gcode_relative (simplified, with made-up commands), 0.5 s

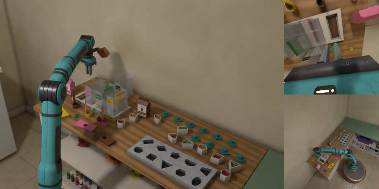R 540 570 201, 0 2 -100, -35 94 2, 16. Base. Camera -111 -1200 1103, 45 74 -50, 86 -51 2

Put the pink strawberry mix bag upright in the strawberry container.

G91 G1 X0.7 Y-1.0 Z0.2
M100 (base) -8.4 20.4 0.1
